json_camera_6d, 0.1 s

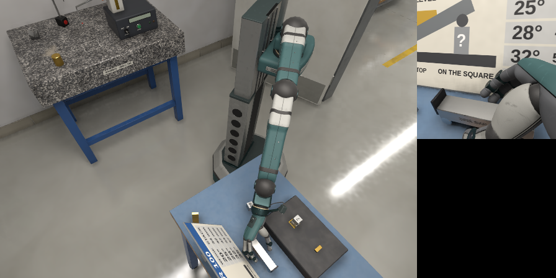R 192 410 968, 37 91 18, -85 41 -32, 51, tips 15 14 125, 21 80 126, 4 79 125. Base. Camera 1047, 0 -61 -79
{"arm": {"position": [0.192, 0.410, 0.968], "rotation": [0.364, 0.031, -0.931, -0.853, 0.413, -0.319], "gripper": 0.051, "thumb": [0.015, 0.014, 0.125], "index": [0.021, 0.080, 0.126], "middle": [0.004, 0.079, 0.125]}, "base": [0.000, 0.000, 0.000]}

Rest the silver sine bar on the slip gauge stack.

{"arm": {"position": [0.191, 0.410, 0.968], "rotation": [0.363, 0.032, -0.931, -0.854, 0.411, -0.319], "gripper": 0.049, "thumb": [0.015, 0.016, 0.125], "index": [0.021, 0.077, 0.126], "middle": [0.004, 0.077, 0.125]}, "base": [0.000, 0.000, 0.000]}
